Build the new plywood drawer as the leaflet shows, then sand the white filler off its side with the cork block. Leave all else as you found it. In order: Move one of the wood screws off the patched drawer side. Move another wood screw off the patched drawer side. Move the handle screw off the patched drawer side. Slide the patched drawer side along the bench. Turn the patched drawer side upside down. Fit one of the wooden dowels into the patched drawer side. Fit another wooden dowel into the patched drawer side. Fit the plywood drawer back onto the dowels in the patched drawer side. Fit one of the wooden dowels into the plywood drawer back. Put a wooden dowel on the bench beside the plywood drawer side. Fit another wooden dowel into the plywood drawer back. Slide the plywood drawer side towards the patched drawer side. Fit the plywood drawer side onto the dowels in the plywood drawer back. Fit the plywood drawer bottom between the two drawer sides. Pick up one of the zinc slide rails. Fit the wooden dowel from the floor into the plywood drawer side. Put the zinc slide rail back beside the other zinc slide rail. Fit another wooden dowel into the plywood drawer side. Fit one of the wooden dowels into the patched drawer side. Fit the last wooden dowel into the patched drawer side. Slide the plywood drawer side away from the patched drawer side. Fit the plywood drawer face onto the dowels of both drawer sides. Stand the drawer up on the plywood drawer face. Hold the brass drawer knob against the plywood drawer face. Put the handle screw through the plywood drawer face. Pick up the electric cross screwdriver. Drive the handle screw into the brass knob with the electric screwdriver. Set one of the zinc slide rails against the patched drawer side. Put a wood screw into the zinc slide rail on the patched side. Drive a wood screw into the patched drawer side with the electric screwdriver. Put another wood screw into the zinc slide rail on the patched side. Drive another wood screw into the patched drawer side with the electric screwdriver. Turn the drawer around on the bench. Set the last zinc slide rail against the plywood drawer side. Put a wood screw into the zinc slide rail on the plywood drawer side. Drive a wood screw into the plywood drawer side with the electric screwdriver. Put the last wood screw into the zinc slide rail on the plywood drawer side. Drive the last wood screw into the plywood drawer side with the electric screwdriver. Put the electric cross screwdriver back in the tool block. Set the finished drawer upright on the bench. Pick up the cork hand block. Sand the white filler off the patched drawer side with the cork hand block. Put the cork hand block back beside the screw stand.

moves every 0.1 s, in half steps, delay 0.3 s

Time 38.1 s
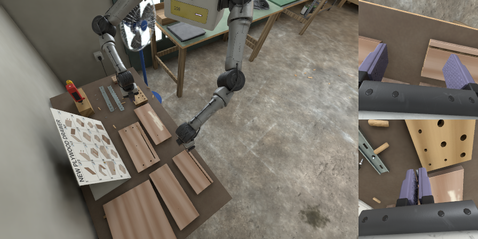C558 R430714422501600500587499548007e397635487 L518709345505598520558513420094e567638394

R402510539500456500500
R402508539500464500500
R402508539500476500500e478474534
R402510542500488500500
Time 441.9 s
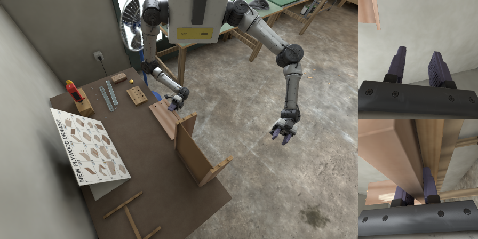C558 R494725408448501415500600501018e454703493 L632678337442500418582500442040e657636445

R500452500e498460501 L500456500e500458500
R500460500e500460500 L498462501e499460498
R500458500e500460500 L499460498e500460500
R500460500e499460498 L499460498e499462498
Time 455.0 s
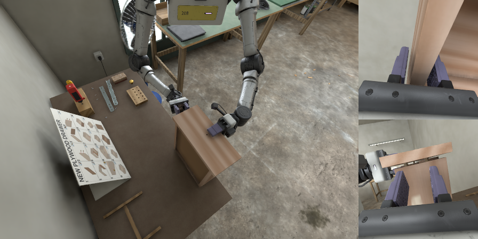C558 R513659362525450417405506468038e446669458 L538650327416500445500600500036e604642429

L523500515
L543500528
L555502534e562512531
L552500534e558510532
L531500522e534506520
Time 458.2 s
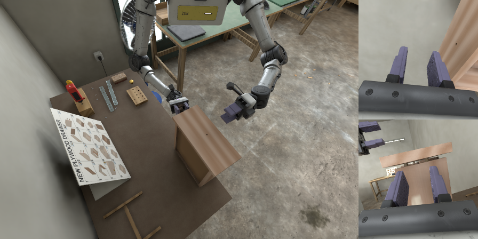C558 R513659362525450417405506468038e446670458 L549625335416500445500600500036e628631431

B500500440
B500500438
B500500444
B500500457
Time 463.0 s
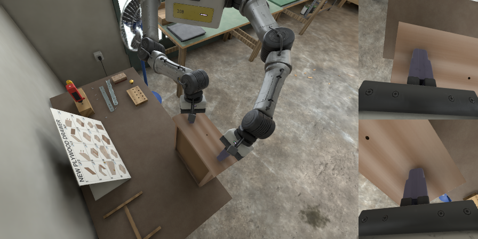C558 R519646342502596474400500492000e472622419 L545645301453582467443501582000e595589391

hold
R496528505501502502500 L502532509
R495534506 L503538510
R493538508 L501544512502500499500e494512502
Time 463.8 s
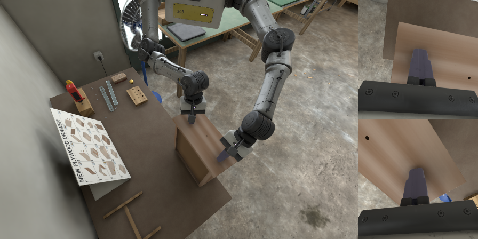C558 R520648342502597474400500492000e472622420 L545646301452581467444500583000e595589391

hold
R492542509 L503548515
R492544509 L503550515
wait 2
R493528508 L502534513
R495512506 L500516510
R498496504 L501498504
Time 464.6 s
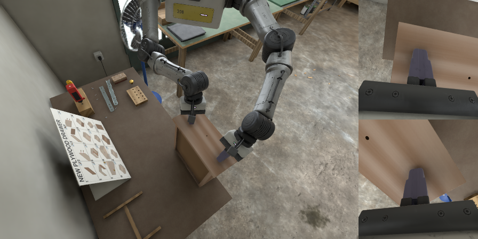C558 R520648342502597474400500492000e472623420 L545646301452581467443500583000e595589391

R500482500 L500482500
R503478498 L499478498
hold
R500500500
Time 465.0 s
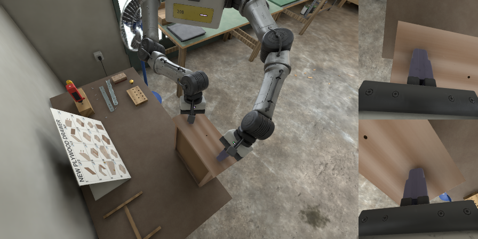C558 R519647343502597475400500493000e473622419 L545646301453582468444500583000e594589391

hold
hold
hold
hold
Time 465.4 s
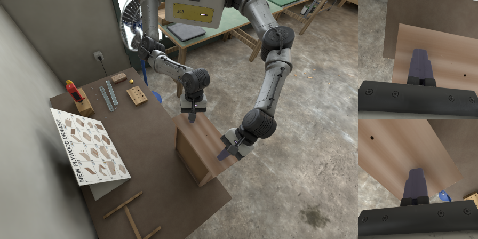C558 R520645342501597474400500493000e473620419 L545643301453582468444500583000e594588391

R501504502
hold
R500502500
hold
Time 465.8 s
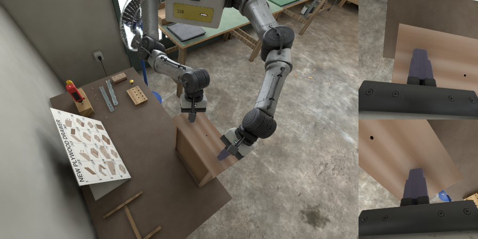C558 R519645342501597474400500493000e473620419 L545643301453582468444500583000e594588391

hold
R500488500 L500488500499500498500
R500470500 L506478501498502494540
R502442499e491462484 L521478502488512474540
R502422499e486448481 L538488504480522453540
R497408500e485436479 L546490506475528442540
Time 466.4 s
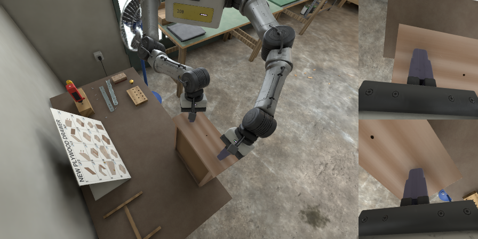C558 R519644343501597474400500493000e473620419 L545643301453582468444500583000e594587391

R500406500e485428479 L550492508475528439540e516448505
R500404500e489424481 L550492508475530439540e522464506
R500410500e492428486 L549492506475530439535e528482507
R500426500e495436489 L546490506475532439500e528492504
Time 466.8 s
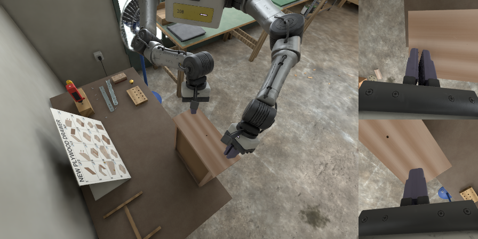C558 R519626342501597474400500493000e470610415 L553639302478589460464530588010e597577391

R500446500e498454494 L546488506475532439500e536500508
R500472500 L548488504477534438500e536508508
L548488504477534438500e540514510
L545488504476534441500e540514510
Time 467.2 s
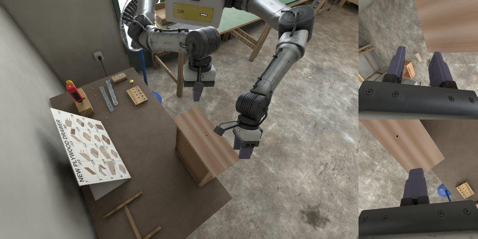C558 R519609342501597474400499493000e469595412 L563637304506583445504555584046e603572393

L542486504476536441500e538508512
L542486504476536441500e539508513
L542486506476536441500e543514515
R500500500 L542486506476536441500e553524521
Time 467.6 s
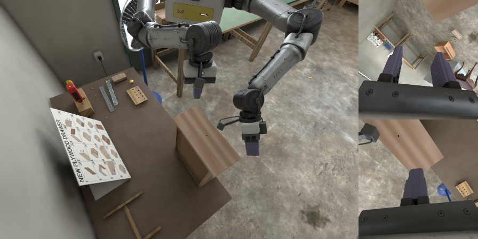C558 R520606342501597474400500493000e469592411 L573634305524565428549556567050e611574395

L536488506476536441500e547522520
L519494509476538441500e541526519
L499504513475538442500e531530515
L483514517476538443500e522536509
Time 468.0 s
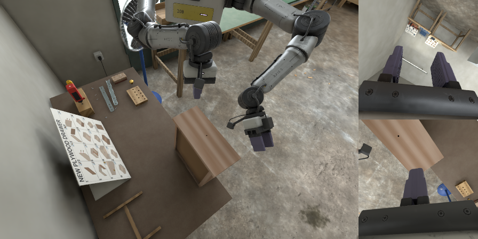C558 R520606342501597474400500493000e469592411 L582631306526540412585535540050e621577399

Re498502501 L473520520475538442500e517544510
L468520521475538442500e514540509
L467522522473538443500e512536509
L467524522473538443500e513534511
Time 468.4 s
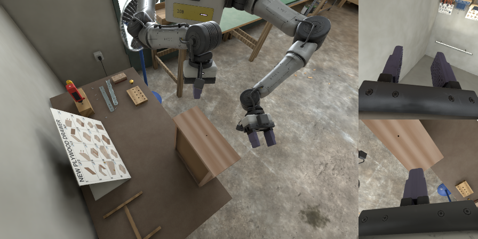C558 R520607342501597474400500493000e469592412 L581632309510515402599498510050e628583402

L468526524474538445500e513536511
L466522525473540446500e514528512
L466524525470540445500
L466526525470540445500e505520506
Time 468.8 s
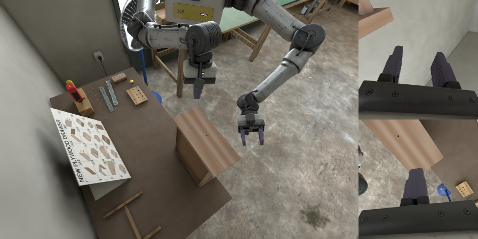C558 R519607342501597474400500493000e469592411 L574637314485496401589456488050e631591404

L465526526471540447500e504516505
L466526528469540448500e504516505
L466528528467540448500e498510501
L469528528465540449500e493508498
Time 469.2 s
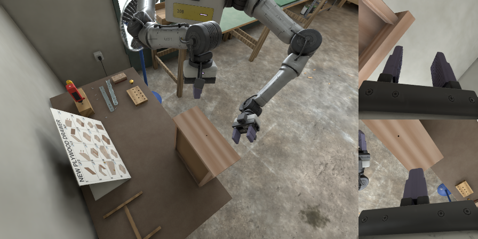C558 R520606342501597474400500493000e469592412 L567642319453489412558422479050e632596406

L469528528467540452500e487498492
L475524523473534460500e491500494
L480518517480524470500e496502498
L493510510491512484500
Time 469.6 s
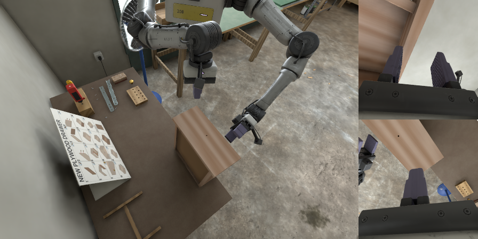C558 R520606342501597474400500493000e469592411 L560648325426493433519402490050e632599406

L498502504
L500500500500502500500
hold
hold
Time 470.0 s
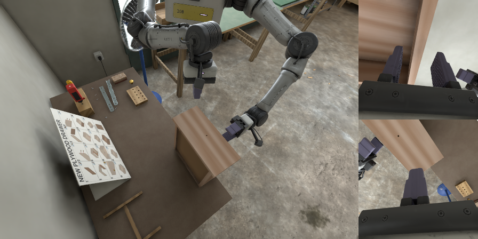C558 R520606342501597474400500493000e469592411 L557651328417500445500400500050e631599405

L491500494
L481498487
L473498483
L470500480
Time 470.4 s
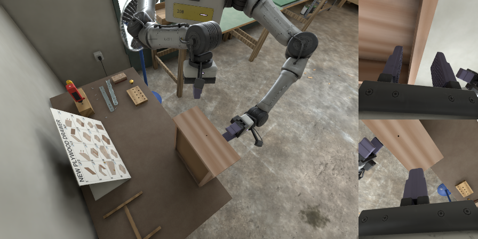C558 R520606342501597474400500493000e469592411 L557651328416500445500400500050e630599405

L470500480500498500500
L470500480
L470500480
L469500478
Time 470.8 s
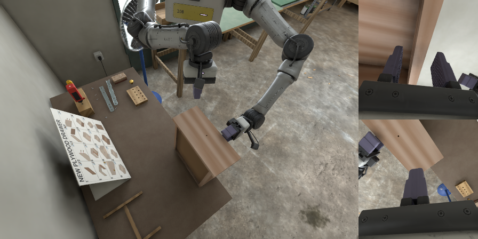C558 R520606342501597474400500493000e469592411 L551651324416500445500400500050e626600403

L467500479
L471500481
L483500490
hold
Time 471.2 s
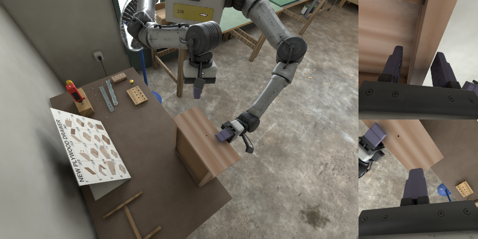C558 R520606342501597474400499493000e469592411 L544651320417500445500400500050e619601400

hold
L502500499500500500460
L500500500500500500460
L500500500500500500460
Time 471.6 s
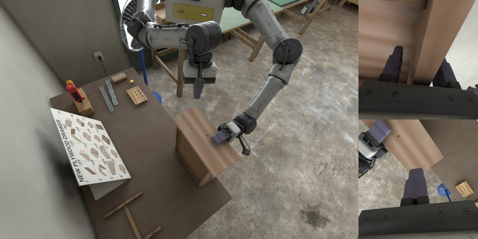C558 R520606342501597474400500493000e469592411 L541651318417500445500400500050e615602398

L500500500500500500460
L500500500500500500464
hold
hold
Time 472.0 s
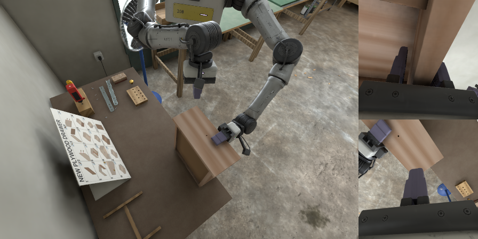C558 R520606342501597474400500493000e469592411 L541651318417500445500400500031e615602398

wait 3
L500486500
L498472501
L487458509501500502500
L473450517500498507500
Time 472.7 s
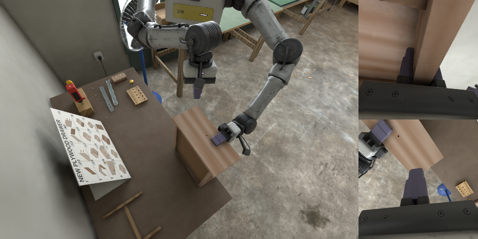C558 R520606342501597474400500493000e469592411 L541651318417500445500400500018e615602398

L457450529502494516500
L447464539505494516500
L449476545508494514500
L452476543507494512500e504514505
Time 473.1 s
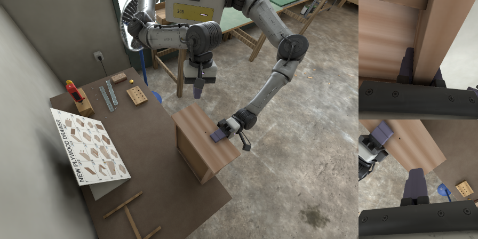C558 R520607343502597474400500493000e469592411 L539646321418503443496400499018e619599399

L451476541504494512500e496512501
L446476542505496514500e486510495
L446482545505496514500e482508493
L446480545505494514500e480508493
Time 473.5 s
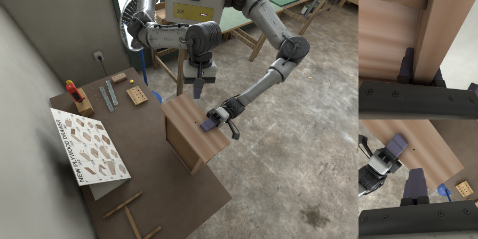C558 R520607343501597474400500493000e469592411 L528642330422501438502400495018e622602401

L449480542506494515500e476504491
L449482542507498517500e473506490
L449486545507498517500
L449488545506494515500
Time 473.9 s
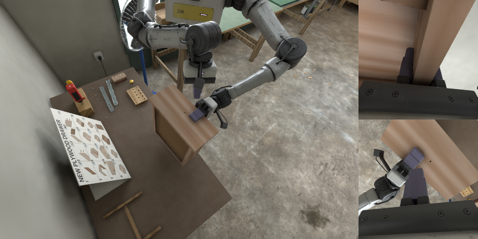C558 R520607343501597474400500493000e469592411 L517640339426500433507400493018e618603400

L449488545506494515500
L448486543506496515500e457512489
L448488543506496515500e456512490
L449488545506496515500e452518493
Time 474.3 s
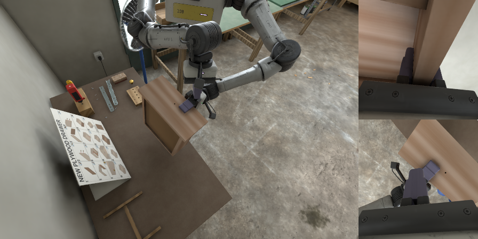C558 R520607343501597474400500493000e469592411 L507638349429498429513401489018e612604397

L449492545506494515500e452524496
L449494545508494514500e452530498
L450494544506496515500e448530501
L450496544506496515500e448534503
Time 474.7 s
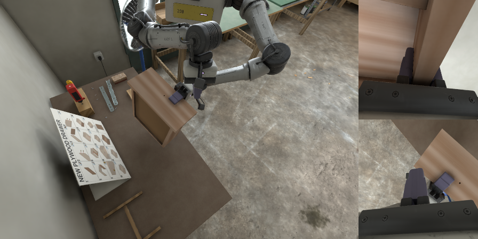C558 R520606343501597474400500493000e469592411 L496637359433497426519403487018e602606395

L449494545506494515500e445534506
L449498545506494515500e442536508
L449498545506496515500e441534511
L450502544506494515500e442538515
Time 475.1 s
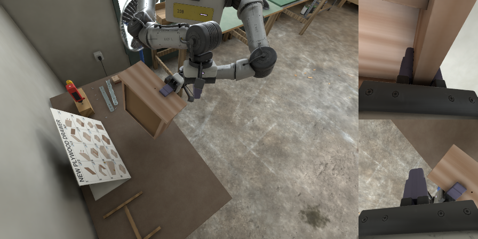C558 R520607343501597474400500493000e469592411 L487638367437497422523404485019e591611394

L450500547506494515500e439536518
L450502547506494515500e438536521
L450502547508496514500e439532522
L450502544506496515500e440534527
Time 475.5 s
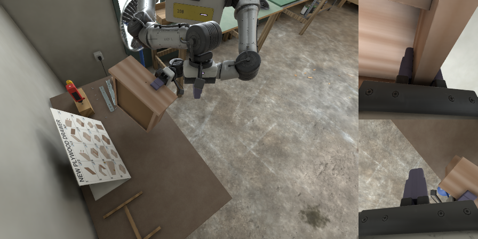C558 R520606343501597474400500493000e469592412 L475639378443498418528406482020e577618396

L449502545506496515500e438534531
L450504544506494515500e439532532
L456506542506496515500e445530533
L463510534505496514500e455526530
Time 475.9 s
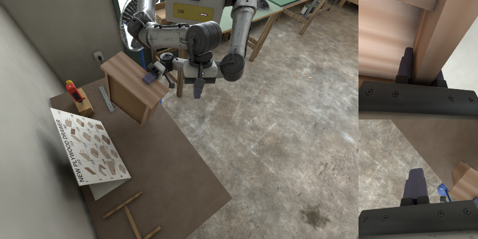C558 R520607343501597474400500493000e469592412 L465641389447499415533408480021e564624401

L477516522e471522524
L492522509501500512500e490520517
L509524496503502515500e509520508
L522520486506500518500e524518502
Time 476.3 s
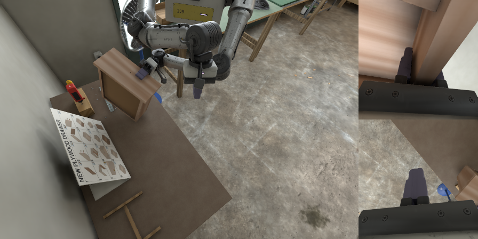C558 R520607343501597474400500493000e469592411 L455644397452500412538410479022e552630407

L533512478508500521500e536518498
L542518476509500523500
L547522476511500525500
L547528476511500525500
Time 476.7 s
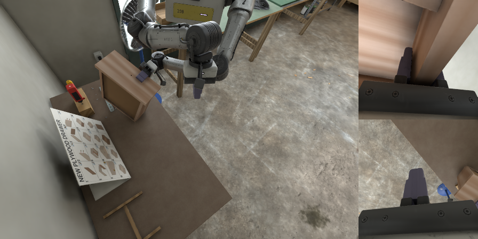C558 R520606342501597474400500493000e469592411 L456649397451500413541412477023e553633409

L545532477511498525500
L543536478509498523500
L542540479509498523500e541516505
L540542480511498525500e538516507
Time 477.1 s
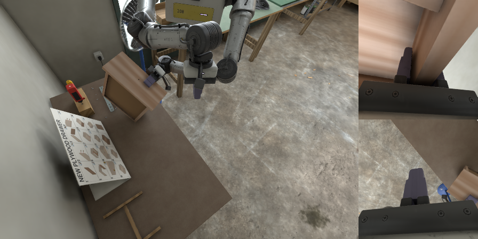C558 R520606342502597474400500493000e469592412 L466651392451500413552420471023e564635407

L539546482512498523500e537522513
L535550484512498523500e535526517
L532546486512498523500e532524516
L539532482511500525500e535516511
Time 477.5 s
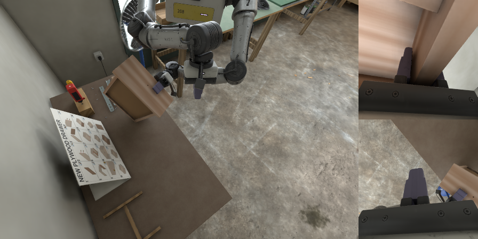C558 R520606342502597474400500493000e469592411 L476655386451499413562429466023e575636407

L542534476511500522500e537514513
L539534479511500522500e534514512
L535532480512500523500e531514515
L533534481512500523500
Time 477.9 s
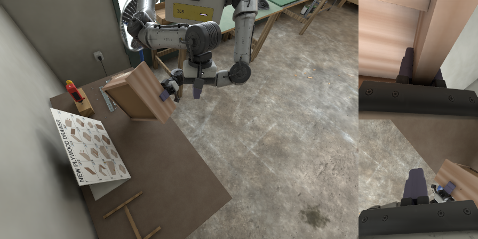C558 R519607342501597474400500493000e469592411 L484664382452499413571441461019e583641409

L533536481512500523500
L533538481512500523500
L530538483512500523500
L527536485513500521500
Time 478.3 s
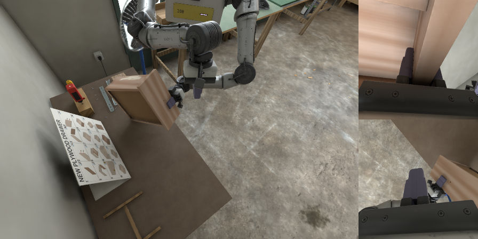C558 R520606343502597474400500493000e469592411 L492672378452499413578453458019e590643412

L516520491508500514500
hold
hold
hold
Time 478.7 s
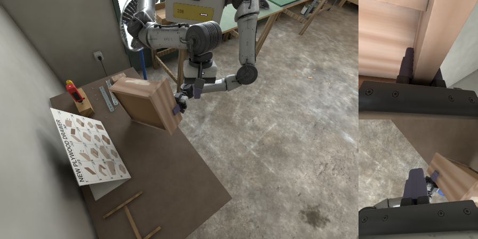C558 R520607343501597474400500493000e469592411 L498681374452499412583467455018e594647415

hold
hold
L500494497
hold
hold
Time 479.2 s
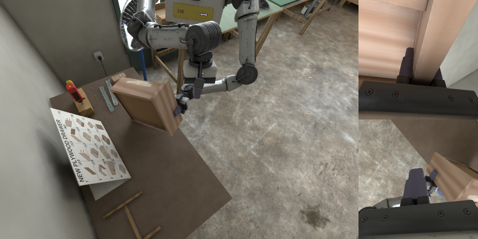C558 R520607343501597474400500493000e469592411 L499682374452499412583468455018e595647416

hold
L512514493507500512500
L522532486511500519500e506508508
L527544485512500523500e504510509
L522540486511500522500
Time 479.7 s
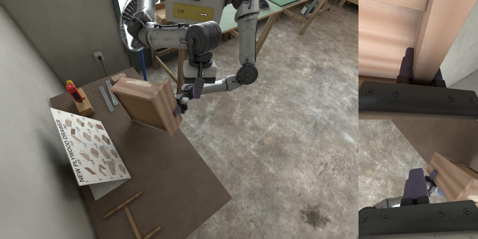C558 R520607343501597474400500493000e469592411 L499682374452499412583468455018e595647416

L519534489510500520500
L514528492510500517500
L510522493508500514500
L508518494507502512500
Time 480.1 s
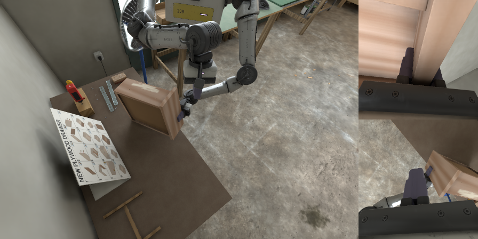C558 R520607343501597474400500493000e469592411 L504691371452499412586480453018e596649418

L506516495505502514500
L508516497507500512500
L508516497507500512500
L506518495504500505522
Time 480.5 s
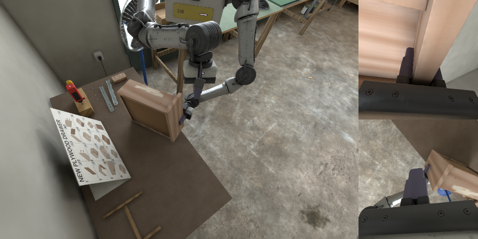C558 R520606343501597474400500493000e469592411 L507697370452500412587489452018e596651420

L505510496
hold
L502500499
hold
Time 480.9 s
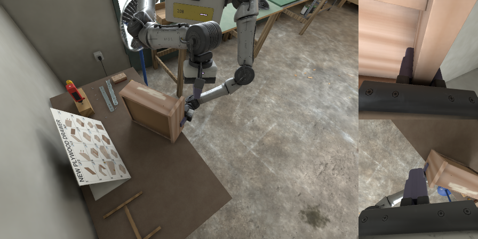C558 R520606343501597474400500493000e469592412 L508701369452500412588494452018e595653421

hold
hold
hold
hold
